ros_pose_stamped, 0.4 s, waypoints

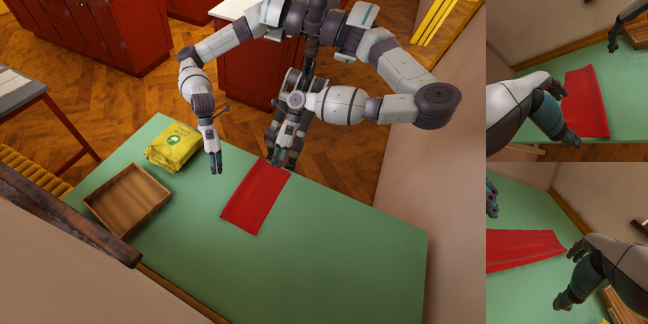R 754 -122 138, 5 7 -100, 78 63 8, 101, tips 21 -3 153, 30 118 155, 6 119 154. L 580 91 130, 10 -13 -99, -94 -33 -5, 100, tips 21 2 154, 30 -118 155, 6 -118 155. Base. Camera 1228 254 974, -51 -26 -82, -49 87 2
right_pose: {position: {x: 0.7537, y: -0.1221, z: 0.1379}, orientation: {x: 0.431, y: 0.902, z: 0.041, w: 0.008}}
right_gripper: {position: 0.1010}
right_thumb: {thumb_x: 0.0208, thumb_y: -0.0029, thumb_z: 0.1534}
right_index: {index_x: 0.0296, index_y: 0.1185, index_z: 0.1548}
right_middle: {middle_x: 0.0056, middle_y: 0.1185, middle_z: 0.1543}
left_pose: {position: {x: 0.5804, y: 0.0913, z: 0.1302}, orientation: {x: 0.812, y: -0.578, z: 0.078, w: 0.024}}
left_gripper: {position: 0.1003}
left_thumb: {thumb_x: 0.0211, thumb_y: 0.0024, thumb_z: 0.1536}
left_index: {index_x: 0.0300, index_y: -0.1182, index_z: 0.1548}
left_middle: {middle_x: 0.0055, middle_y: -0.1183, middle_z: 0.1546}
base: {forward: 0.0000, left: 0.0000, turn_left: 0.000}

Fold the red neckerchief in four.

right_pose: {position: {x: 0.6141, y: -0.0385, z: 0.1181}, orientation: {x: 0.528, y: 0.823, z: 0.178, w: 0.110}}
right_gripper: {position: 0.1011}
right_thumb: {thumb_x: 0.0209, thumb_y: -0.0028, thumb_z: 0.1534}
right_index: {index_x: 0.0295, index_y: 0.1187, index_z: 0.1548}
right_middle: {middle_x: 0.0057, middle_y: 0.1188, middle_z: 0.1543}
left_pose: {position: {x: 0.5537, y: 0.1435, z: 0.1076}, orientation: {x: 0.684, y: -0.700, z: 0.165, w: -0.117}}
left_gripper: {position: 0.1004}
left_thumb: {thumb_x: 0.0212, thumb_y: 0.0023, thumb_z: 0.1537}
left_index: {index_x: 0.0299, index_y: -0.1185, index_z: 0.1548}
left_middle: {middle_x: 0.0056, middle_y: -0.1185, middle_z: 0.1546}
base: {forward: 0.0000, left: -0.0002, turn_left: 0.000}
